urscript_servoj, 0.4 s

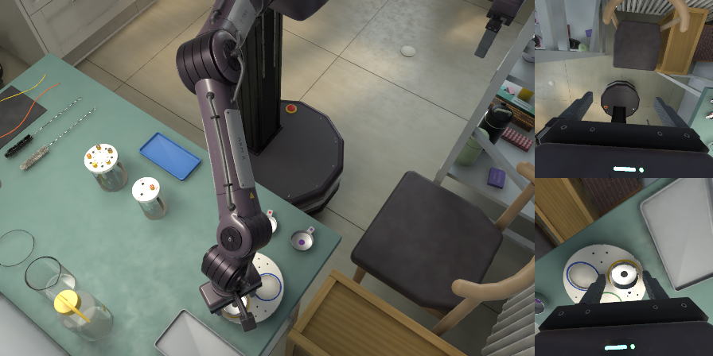R joints -56 115 2 53 -46 43 109, 376 -716 874, 0 0 -100, -41 -91 0, 66. L joints 131 -3 -119 65 -84 49 149, 532 -7 1146, 0 0 -100, 0 -100 0, 110. Torso joints 721. Camera 603 -897 1853, -30 41 -86, 81 59 -1
servoj([-0.9861, 2.0070, 0.0304, 0.9275, -0.7959, 0.7457, 1.9068]) # right
rq_move(101) # right
servoj([2.2871, -0.0479, -2.0685, 1.1269, -1.4622, 0.8598, 2.6052]) # left
rq_move(0) # left
set_torso([0.721])

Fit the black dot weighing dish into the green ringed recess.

servoj([-0.9732, 2.0030, 0.0274, 0.9373, -0.7994, 0.7303, 1.9054]) # right
rq_move(148) # right
